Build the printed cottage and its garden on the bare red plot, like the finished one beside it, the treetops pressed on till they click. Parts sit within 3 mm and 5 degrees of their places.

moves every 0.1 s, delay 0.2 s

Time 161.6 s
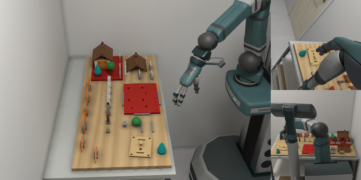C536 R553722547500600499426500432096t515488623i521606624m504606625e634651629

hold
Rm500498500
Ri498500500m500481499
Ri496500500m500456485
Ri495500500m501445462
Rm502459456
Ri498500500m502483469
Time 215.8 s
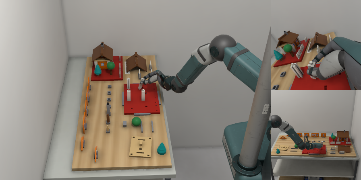C536 R509756624414547520523499597004t515532625i516560626m506544570e580663543

R499499501498496487500
R498498502497494484500
R498498502497493482500
R498498502497492482500
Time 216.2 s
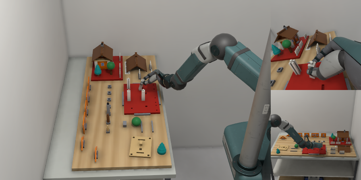C536 R509757624420558516519499598004t515532625i516560626m506544570e581662543

R499498502498491483500
R498498503499491483500
R498497503499490484500
R497498502500489484500
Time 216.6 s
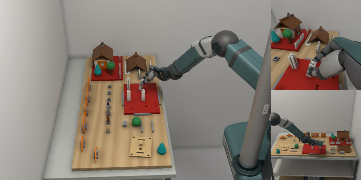C536 R509757624435576506507499600004t515532625i516560626m506544570e581658542

R497498502501488485500
R497498503501487485500
R498499503502487486500
R498499502502487487500
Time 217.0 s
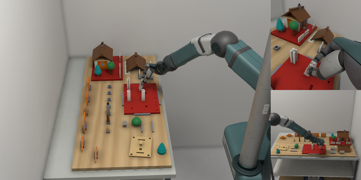C536 R509756625453588497491499600004t515532625i516560626m506544570e581659542

R497499501503486487500
R496499501503485487500
R497500501504485488500
R497500501504485489500
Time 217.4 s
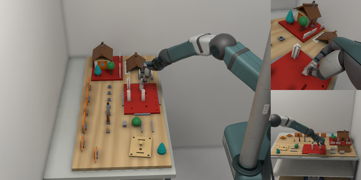C536 R508756626473596493472499596004t515532625i516560626m506544570e580661542

R497499501505485490500
R497500501505485490500
R497500500506485491500
R497500500507484491500
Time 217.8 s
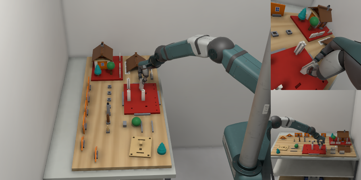C536 R508756626489599495452499588004t515532625i516560626m506544570e579665542

R497500500507484491500
R498500500507485491500
R498500499508485492500
R497500499508485493500
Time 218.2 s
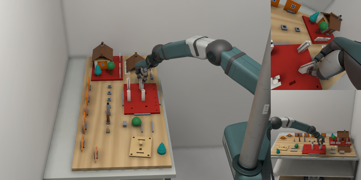C536 R507756627503600503434499575004t515532625i516560626m506544570e578668542

R497500499509485493500
R498501499509484493500
R498501498510485493500
R498501498511485494500
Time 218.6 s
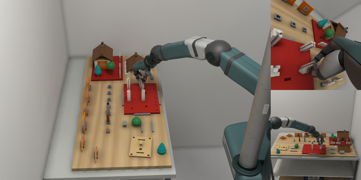C536 R507756627511598517419499559004t515532625i516560626m506544570e577668542

R498501498511485494500
R499501498512486494500
R499501498512487495500
R499500497513488496500
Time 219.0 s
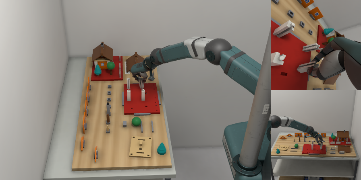C536 R506756627515593535408500540004t515532625i516560626m506544570e576666540

R499497498510491497500t501504499i500498499m500500499
R500493499506494498500
hold
R500498499501499500500
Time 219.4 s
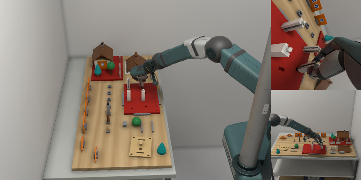C536 R505755627513585550403500526004t515533625i516560626m506544570e576662539

hold
hold
R501475494
R502453485500499500500
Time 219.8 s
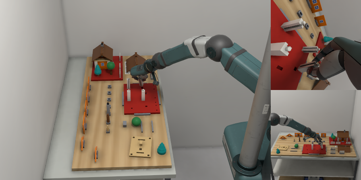C536 R505755626513584552403500524004t516533625i516560625m506544569e576661539

R503451467500497501500
R505469450500496501500
R505486440500495501500
R506495436500495501500
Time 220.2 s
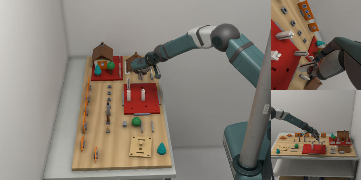C536 R506740617511584553402499522004t516533625i516560625m506544569e578648534

R507500435499494501500
R506501435499494502500
R505501434499493502500
R505500433500492502500
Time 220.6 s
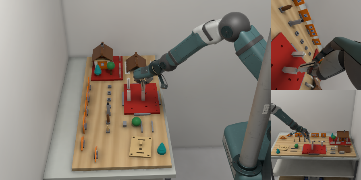C536 R508737592505584554401497514004t516533625i516560625m506544569e581632522

R506500433500492501500
R506501434499492501500
R505501434499491501500
R505501438499491501500
